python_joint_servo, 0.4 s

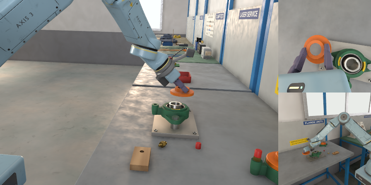R joints 71 43 35 99 -110 41 -88, 465 -518 95, 23 -67 -71, -94 -33 0, 48. Torso joints 515. Camera -343 -457 313, 95 11 -28, 12 -99 2
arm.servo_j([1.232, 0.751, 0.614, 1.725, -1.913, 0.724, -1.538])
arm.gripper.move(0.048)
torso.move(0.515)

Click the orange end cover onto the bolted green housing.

arm.servo_j([1.360, 0.602, 0.628, 1.950, -1.976, 0.696, -1.377])
arm.gripper.move(0.038)
